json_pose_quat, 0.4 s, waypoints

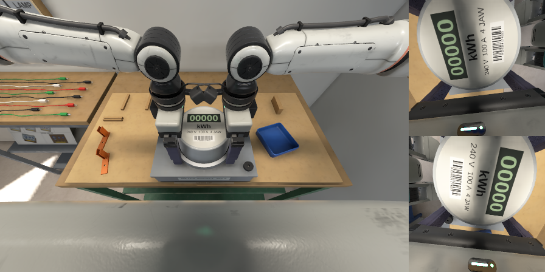R 362 -75 102, 0 -3 -100, 100 1 0, 128. L 361 77 101, 0 3 -100, -100 -1 0, 128. Base. Head 0 57. Camera 141 0 473, 54 0 -84, 0 -100 0
{"right": {"position": [0.362, -0.075, 0.102], "rotation": [0.011, 0.705, 0.709, -0.012], "gripper": 0.128}, "left": {"position": [0.361, 0.077, 0.101], "rotation": [0.009, -0.709, 0.705, 0.012], "gripper": 0.128}, "base": [0.000, 0.000, 0.000], "head": [-0.001, 1.002]}

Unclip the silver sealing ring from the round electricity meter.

{"right": {"position": [0.362, -0.065, 0.112], "rotation": [0.001, 0.707, 0.707, 0.002]}, "left": {"position": [0.361, 0.067, 0.111], "rotation": [-0.001, -0.709, 0.705, -0.001]}, "head": [-0.002, 1.000]}
